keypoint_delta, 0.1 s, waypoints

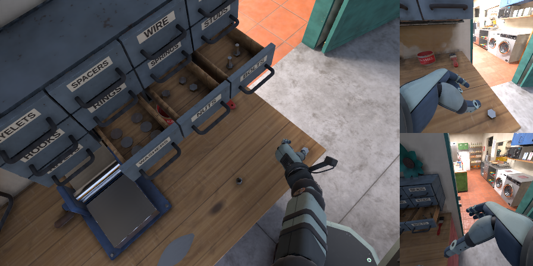R 423 359 499, -71 65 -25, -24 11 96, 81, tips 13 -10 103, 18 89 104, 3 90 105, -11 90 102. L 220 790 311, 49 70 52, 72 0 -69, 23, tips 13 -15 105, 12 -64 106, 5 -37 62, -8 -34 55. Camera 891, -8 90 42, 100 9 0

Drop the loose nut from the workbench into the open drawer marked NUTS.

R501500499 L519538491503501498496501504t500500500i500500500m500500499r500500499
